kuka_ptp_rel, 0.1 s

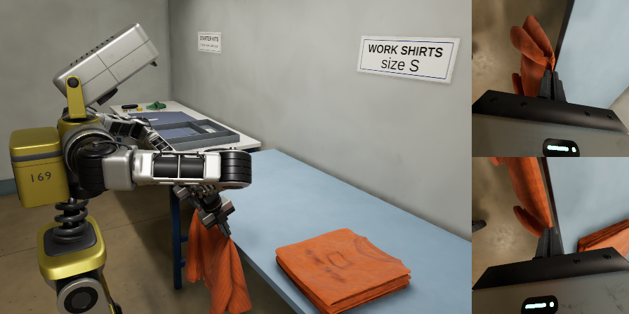R joints 91 29 -123 112 -131 61 10, 438 -104 86, 41 0 -91, 91 1 41, 2. L joints 70 36 -99 113 42 -75 -2, 433 110 86, 41 1 -91, 91 2 41, 3. Torso joints 481. Base. Camera -42 -989 724, 47 81 -34, 87 -49 2

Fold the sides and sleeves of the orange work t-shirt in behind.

R: GRIP(0.0)
L: GRIP(0.0)
